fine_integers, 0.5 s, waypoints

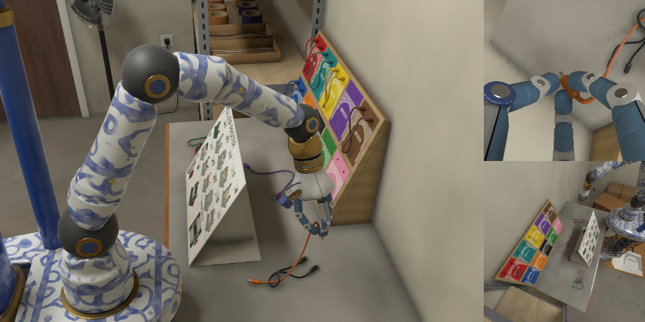R 577 41 230, 19 -21 -96, -14 96 -24, 9, tips 0 -14 146, 12 6 148, -10 5 149. Base. Camera 305 -724 963, 10 81 -57, 99 -13 -1
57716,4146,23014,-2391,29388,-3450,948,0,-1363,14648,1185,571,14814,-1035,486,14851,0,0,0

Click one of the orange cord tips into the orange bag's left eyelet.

58132,5347,29614,-10267,25442,-7147,34,0,-1308,14645,318,559,14485,12,297,14372,1,-14,0
